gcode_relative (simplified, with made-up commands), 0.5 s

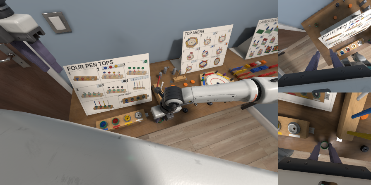R 336 -66 16, 0 0 -100, 50 -87 0, 33. L 341 411 309, 0 0 -100, 11 -99 0, 44. Base. Head 13 56. Camera 139 15 560, 54 12 -83, 22 -98 0

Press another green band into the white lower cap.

T1 G91 G1 X-1.8 Y36.0 Z47.6 A0.1 B-0.1 C-4.0 S0.0
